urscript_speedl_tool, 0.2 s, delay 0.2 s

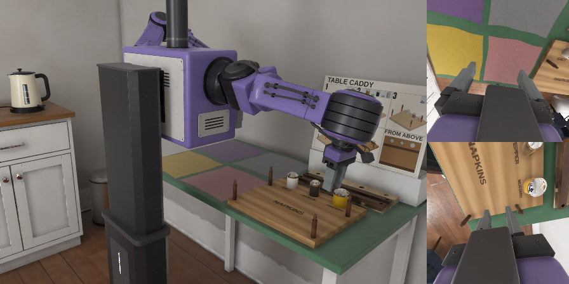R 356 431 990, -10 99 12, 79 0 62, 35. L 69 355 1428, 0 100 0, 65 0 -76, 94. Base. Camera 567, 0 29 96, 100 -1 0

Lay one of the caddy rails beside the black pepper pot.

speedl(in_tool([0.077, 0.149, 0.014, 0.02, -0.12, -0.09]), a=5) # right
rq_move(161) # right
speedl(in_tool([0.000, 0.000, 0.000, 0.00, 0.00, 0.00]), a=5) # left
rq_move(0) # left
set_base([0.000, 0.000, 0.00])
